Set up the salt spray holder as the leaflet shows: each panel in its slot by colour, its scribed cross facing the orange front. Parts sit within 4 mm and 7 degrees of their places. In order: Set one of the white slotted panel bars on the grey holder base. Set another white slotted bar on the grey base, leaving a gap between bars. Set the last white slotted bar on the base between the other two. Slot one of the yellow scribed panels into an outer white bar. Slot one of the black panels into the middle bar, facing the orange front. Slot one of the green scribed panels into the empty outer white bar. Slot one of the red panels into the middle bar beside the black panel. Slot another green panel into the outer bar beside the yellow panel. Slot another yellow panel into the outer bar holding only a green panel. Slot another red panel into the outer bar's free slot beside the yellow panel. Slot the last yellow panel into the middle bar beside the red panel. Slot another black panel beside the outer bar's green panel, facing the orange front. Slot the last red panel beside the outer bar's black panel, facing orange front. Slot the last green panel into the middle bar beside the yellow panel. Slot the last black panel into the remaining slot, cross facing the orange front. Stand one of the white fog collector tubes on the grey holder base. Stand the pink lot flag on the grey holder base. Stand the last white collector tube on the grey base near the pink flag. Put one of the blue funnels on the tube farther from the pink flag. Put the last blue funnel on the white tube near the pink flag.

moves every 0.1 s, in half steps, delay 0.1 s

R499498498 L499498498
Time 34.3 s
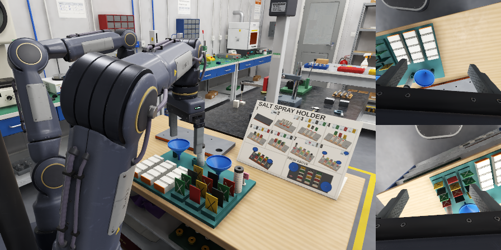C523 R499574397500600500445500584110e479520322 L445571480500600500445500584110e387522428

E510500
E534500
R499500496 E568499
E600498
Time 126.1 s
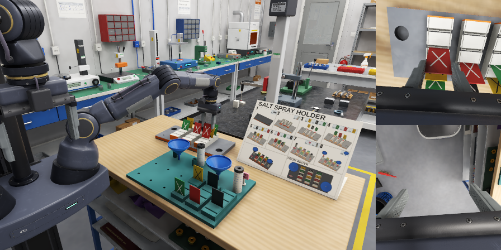C523 R431557357500600500564500577110e353502355 L526623537496600493418500558044e479550482

L493518492499500502500
L492520493
L492520493
hold
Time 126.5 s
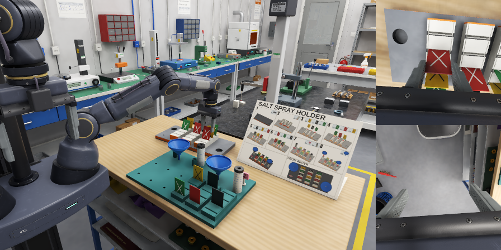C523 R431557357499600500564500577110e353502355 L525627536495600493418500558044e479550482

L496500498
hold
hold
L496498500500500500511
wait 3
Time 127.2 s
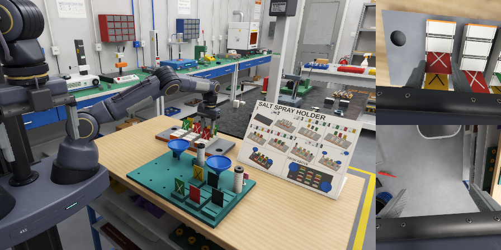C523 R431557357500600500564500577110e353502355 L525629535495600493418500558044e480550481

L498498499
hold
L501484503
L505460512
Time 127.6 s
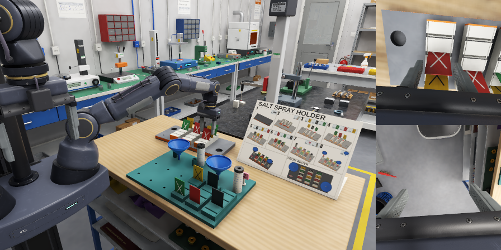C523 R431557357500600500564500577110e353502355 L525629535495600493418500558055e480550481

L505436498501500498500e494484494
L501420464505500496500
L494424422507502495500
L483450393508504493500
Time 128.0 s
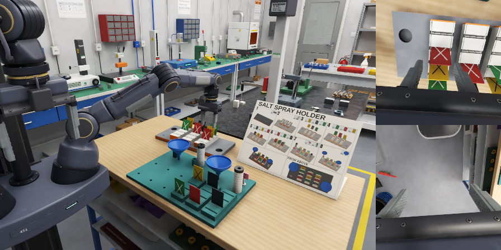C523 R431556357499600500564500577110e353502355 L526616532497600495418500558055e477540474

L477472374508504493500
L471484368508502493500e443416403
L471492368510502494500
L470496366510504494500
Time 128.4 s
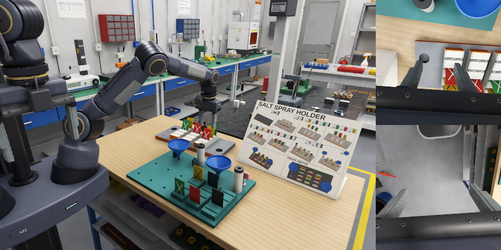C523 R431557357499600500564500577110e353502355 L523610509501600500420501559055e468525458

L472500371507504495500
L473502372507504495500
L473506374507502495500
L473510381507502495500e454486430
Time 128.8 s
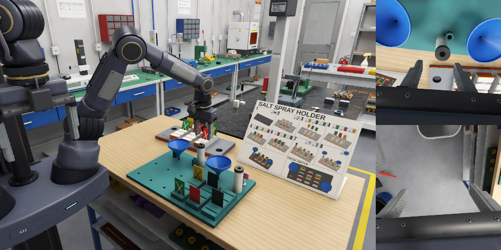C523 R431557357499600500564500577110e353502355 L517611482506600507421500561055e454514444

L475520386507504495500
L479530396507504495500
L482536420505502496500
L489538453
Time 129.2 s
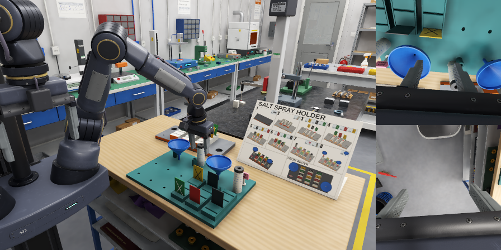C523 R431557357499600500564500577110e353502355 L512615458510599513422500563055e446512429

L492532477
L497516494500500500500
hold
hold
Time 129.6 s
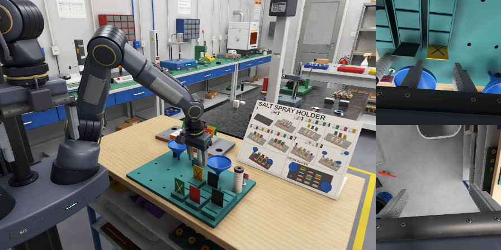C523 R431557357500600500564500577110e353502355 L511621452511598514422500563055e447514424

L498516499
L498534499
L498540499
L498536499
